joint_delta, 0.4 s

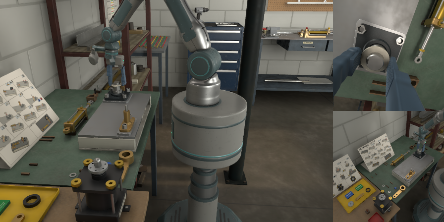R joints 19 25 115 4 36 66, 503 -153 975, 7 2 -100, 100 3 8, 54. Torso joints 207. Base. Camera 69 1198 1441, 10 -91 -41, -99 -11 0

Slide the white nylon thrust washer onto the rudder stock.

R500510504501486498495 B500500500
